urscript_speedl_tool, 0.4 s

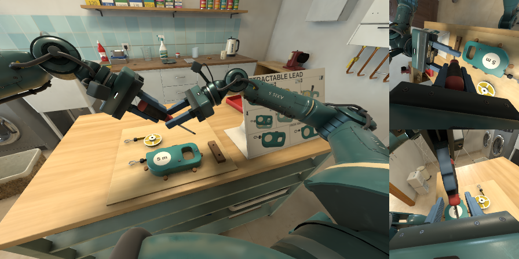R -74 210 319, -88 43 -21, -24 -3 97, 51. L -101 189 311, 71 68 19, -65 74 -19, 29. Base. Camera 400, 0 62 78, 100 0 0

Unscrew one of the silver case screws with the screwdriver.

speedl(in_tool([-0.003, 0.001, -0.067, 0.00, 0.00, 0.00]), a=5) # right
rq_move(94) # right
speedl(in_tool([0.000, 0.000, 0.000, 0.00, 0.00, 0.00]), a=5) # left
rq_move(254) # left
set_base([0.000, 0.000, 0.000])
